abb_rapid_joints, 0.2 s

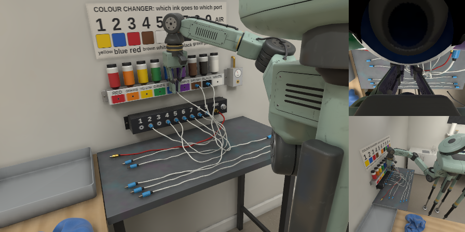R joints 43 113 -71 84 106 -104 47, 767 35 243, 15 0 -99, 0 -100 0, 12. Torso joints 583. Base. Camera -10 360 416, 88 -35 -33, -40 -91 -8
MoveAbsJ [42.8,112.7,-70.8,84.4,105.7,-104.1,47.5], vmax, fine, tool0;
g_MoveTo 11.6;
Set_torso [582.7];
Set_base [0.0,0.0,0.0];

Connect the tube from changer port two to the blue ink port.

MoveAbsJ [42.7,112.7,-70.8,84.3,105.3,-103.8,47.4], vmax, fine, tool0;
g_MoveTo 0.0;
Set_base [0.1,0.0,0.0];
